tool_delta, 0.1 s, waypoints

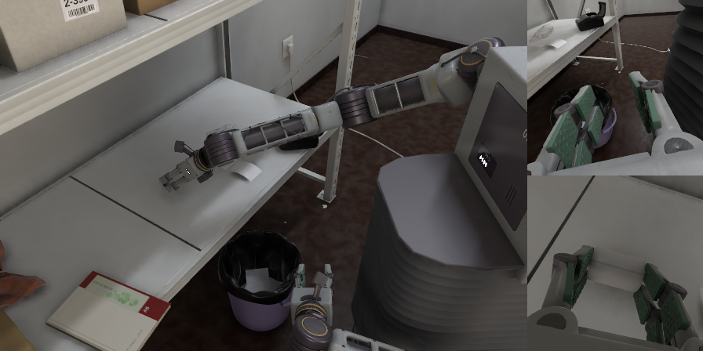R -259 842 986, -64 68 35, 53 6 85, 64. L 115 844 629, 16 38 91, 98 -13 -11, 47. Camera 1357, 0 65 76, 100 0 0

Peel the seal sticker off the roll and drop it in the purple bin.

R460508440528495483489 L500500500501500499500
